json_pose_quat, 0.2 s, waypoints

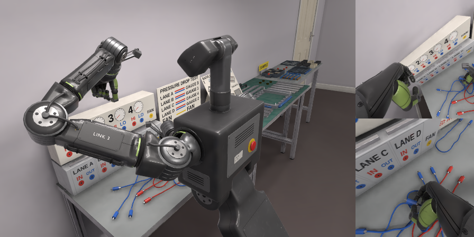R 425 -17 52, 14 62 -77, 50 -72 -49, 1, tips 18 34 106, 18 57 108, 7 44 63, -10 42 56, -22 42 51. L 396 158 437, 0 0 -100, -100 0 0, 4, tips 17 -33 106, 18 -61 108, 6 -44 74, -10 -40 66, -22 -39 60. Base. Camera -363 602 738, 63 -66 -42, -74 -67 -6
{"right": {"position": [0.425, -0.017, 0.052], "rotation": [0.305, -0.914, -0.222, -0.152], "gripper": 0.001, "thumb": [0.018, 0.034, 0.106], "index": [0.018, 0.057, 0.108], "middle": [0.007, 0.044, 0.063], "ring": [-0.010, 0.042, 0.056], "little": [-0.022, 0.042, 0.051]}, "left": {"position": [0.396, 0.158, 0.437], "rotation": [0.001, 0.707, -0.707, -0.001], "gripper": 0.004, "thumb": [0.017, -0.033, 0.106], "index": [0.018, -0.061, 0.108], "middle": [0.006, -0.044, 0.074], "ring": [-0.010, -0.040, 0.066], "little": [-0.022, -0.039, 0.060]}, "base": [0.000, 0.000, 0.000]}

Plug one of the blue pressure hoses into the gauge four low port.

{"right": {"position": [0.455, -0.019, 0.048], "rotation": [0.271, -0.937, -0.112, -0.188], "gripper": 0.000, "thumb": [0.020, 0.053, 0.094], "index": [0.023, 0.034, 0.092], "middle": [0.007, 0.045, 0.063], "ring": [-0.010, 0.041, 0.057], "little": [-0.021, 0.041, 0.052]}, "left": {"position": [0.395, 0.157, 0.437], "rotation": [0.001, 0.708, -0.707, 0.000], "index": [0.018, -0.061, 0.107], "middle": [0.006, -0.043, 0.074], "ring": [-0.010, -0.040, 0.065], "little": [-0.021, -0.038, 0.060]}}
